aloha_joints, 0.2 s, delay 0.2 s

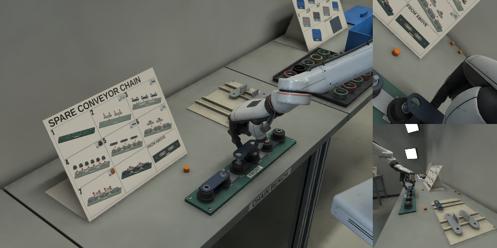R joints -62 -3 120 -60 57 52, 387 375 86, 7 -17 -98, 95 30 1, 16, tips 21 41 176, 21 92 178, 9 64 89, -14 61 80, -31 59 72. Torso joints 414. Base. Camera -556 1233 968, 70 -47 -54, -54 -84 3
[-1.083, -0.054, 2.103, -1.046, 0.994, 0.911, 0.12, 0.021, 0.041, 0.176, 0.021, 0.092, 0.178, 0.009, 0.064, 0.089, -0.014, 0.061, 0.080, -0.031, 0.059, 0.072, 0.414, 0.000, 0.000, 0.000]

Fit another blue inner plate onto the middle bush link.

[-1.081, -0.052, 2.106, -1.035, 0.983, 0.914, 0.01, 0.023, 0.061, 0.170, 0.025, 0.071, 0.172, 0.009, 0.064, 0.089, -0.014, 0.061, 0.079, -0.031, 0.059, 0.072, 0.414, 0.000, 0.000, 0.000]
